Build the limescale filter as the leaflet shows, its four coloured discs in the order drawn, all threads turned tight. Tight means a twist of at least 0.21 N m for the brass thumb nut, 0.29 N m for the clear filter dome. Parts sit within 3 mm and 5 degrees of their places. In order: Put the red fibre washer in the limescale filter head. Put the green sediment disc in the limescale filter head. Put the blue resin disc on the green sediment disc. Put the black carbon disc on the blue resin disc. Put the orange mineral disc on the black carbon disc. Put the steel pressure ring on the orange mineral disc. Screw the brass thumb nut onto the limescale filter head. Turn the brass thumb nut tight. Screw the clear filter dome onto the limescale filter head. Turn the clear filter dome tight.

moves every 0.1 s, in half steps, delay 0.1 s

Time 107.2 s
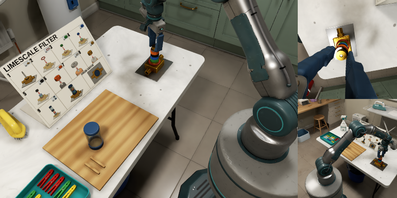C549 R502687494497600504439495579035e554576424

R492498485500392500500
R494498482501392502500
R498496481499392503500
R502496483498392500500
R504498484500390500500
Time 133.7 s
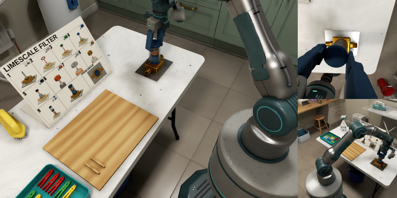C549 R510686495499600501571500571057e557576426

R501498499497500500500
hold
hold
R501498499500500500500
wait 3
R501498499500500500511
hold
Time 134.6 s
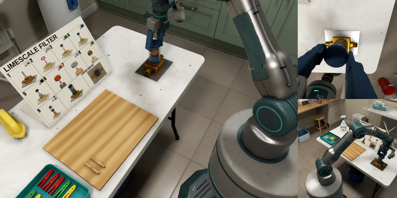C549 R510686495500600501572500569057e557576426

hold
hold
R500496497500498500500
R500496500500490500500
R500498506499478501500
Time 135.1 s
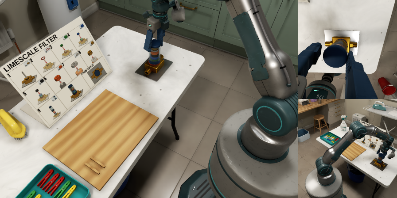C549 R510686496500600500572500570068e557576426

R494500511499446501500
R482498513500412500500
R472498509500394500500
R470496502501390502500
R471498495502390502500
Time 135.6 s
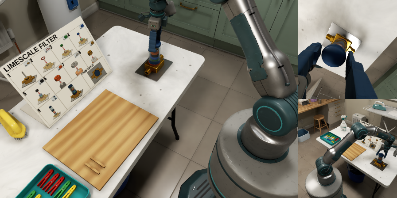C549 R506686498500600499518501598068e555580428

R472496489502390502500
R473498483500390502500
R478498481499392502500
R481498475502392501500
R487496472501390502500
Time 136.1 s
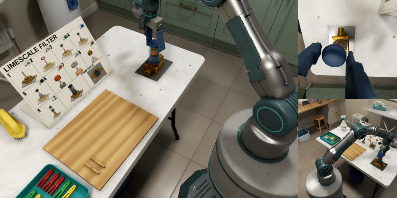C549 R499686496500600500431500572068e551581427

R494496469500390500500
R499496469498392501500
R506498468498392502500
R512498469500390502500
R518498474500390500500
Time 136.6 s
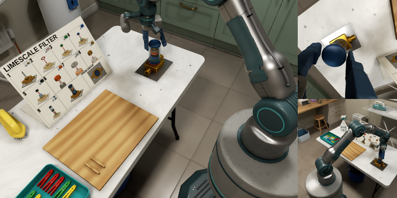C549 R497686488500600500406500466068e551577423

R523498479500392500500
R525496483499392501500
R530496487498390501500
R532498493500390500500
R533498500500392500500
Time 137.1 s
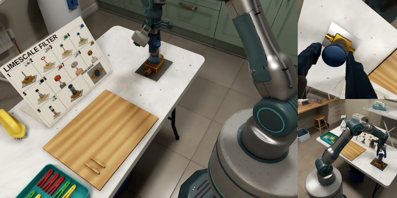C549 R502686483499600500472500404068e555572419

R530496507500392500500
R528498513500390500500
R525498518500390500500
R520498520501392498500
R511498519502414499500
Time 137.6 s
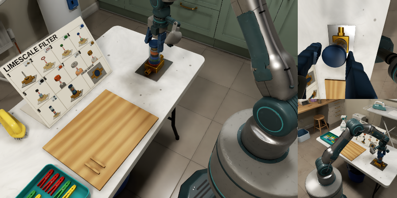C549 R510686485499600500570500428068e559570420

R500498513500444500484
R498496505500472500500
hold
hold
R502498498
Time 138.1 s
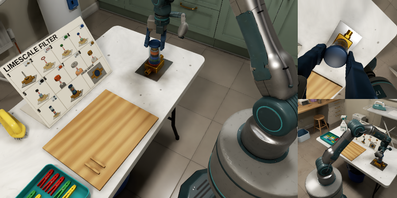C549 R512686489500600500598500478058e559572422

hold
R501498498500500500492
hold
hold
R497498486500546500504
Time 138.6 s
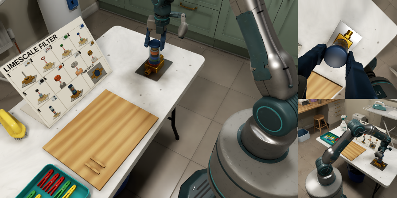C549 R512686489500600500598500478057e559572422

R491498478500594500500
R484498476500608500500
R480498480500608500500
R477498483500608500500
R476498489499608502500
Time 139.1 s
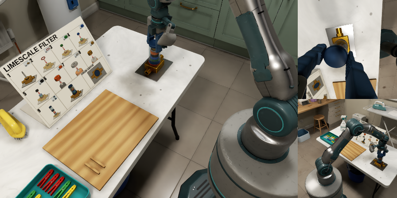C549 R508686484501600501546500411057e557571420

R474498494499608502500
R473498502500608502500
R474498507500608502500
R476498512501608502500
R479498517501608502500
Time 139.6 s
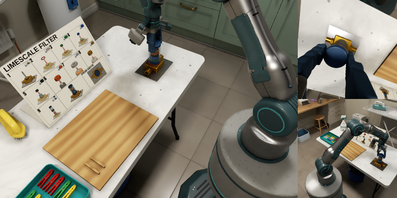C549 R502686484501600500455500411057e553573420

R483498521501608502500
R488498524502608501500
R493498526502608501500
R499498527502608501500
R504498526502608500500
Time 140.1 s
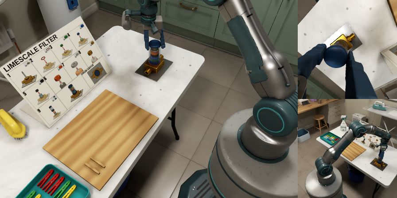C549 R498686490500600499400500504057e551578424

R512498525502608498500
R517498522501604497500
R514498515501576497500
R511498509500548497500
R509498505500534497500
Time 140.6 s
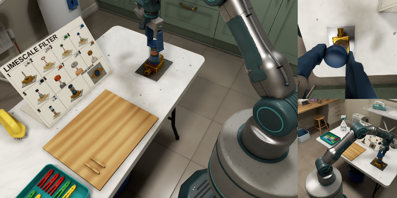C549 R500687496499600500439499579057e552580427

R509498504500532497500
R508498502499526497500
R506498501500522500500
R503498499500514500500
R501498498
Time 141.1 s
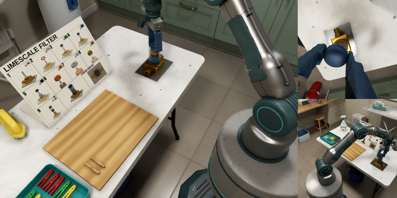C549 R502687497500600500459500591057e553580428

hold
hold
R501498498501504498511
hold
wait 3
R501496498500500500500
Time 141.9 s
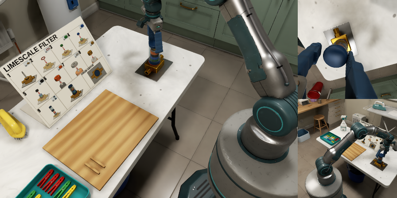C549 R502687497500600500461500592068e553580428

hold
hold
R499486502
R498468504
R499440502
R500416500
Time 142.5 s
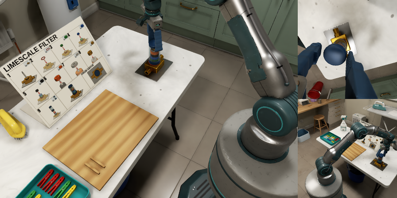C549 R502684498500600500461500592068e553580427

R501404498
R501408498
R501430498
R501456498
R501480498
